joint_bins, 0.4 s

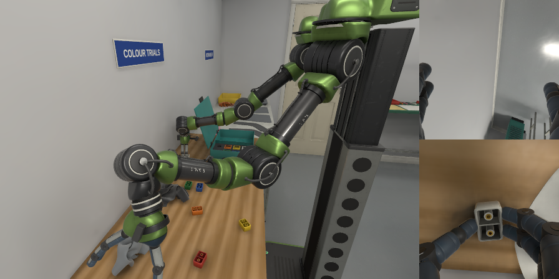R joints -9 41 39 -41 -81 -86, 699 -199 886, 1 0 -100, -20 98 0, 25, tips 0 -21 145, 12 21 147, -12 21 147. L joints 41 36 77 -30 -114 -46, 531 686 1059, 33 34 -88, -94 6 -33, 126, tips 0 75 145, 12 -74 147, -12 -74 147. Torso joints 719. Base. Camera 291 955 1494, 20 -90 -38, -98 -21 0

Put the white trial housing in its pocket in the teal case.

119 112 185 132 97 99 21 128 128 128 128 128 128 128 128 128 128 128 128 128 128 128 255 128 128 128 128 128 128 128 128 128 128 128 128 128
